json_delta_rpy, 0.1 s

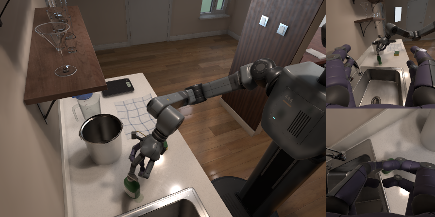R 740 -115 1078, 63 11 -77, -26 -90 -34, 0, tips 0 0 174, 22 13 130, -22 13 130, -22 -13 130. L 594 284 1271, 22 -97 -7, -96 -20 -17, 151, tips 22 88 176, 22 -88 176, -22 -88 176, -22 88 176. Camera 830 318 1804, -32 -67 -67, -92 39 5

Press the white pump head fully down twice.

{"right": {"position": {"x": 0.0, "y": -0.3, "z": 0.0}, "thumb": {"thumb_x": -0.2, "thumb_y": -2.5, "thumb_z": 0.5}}}
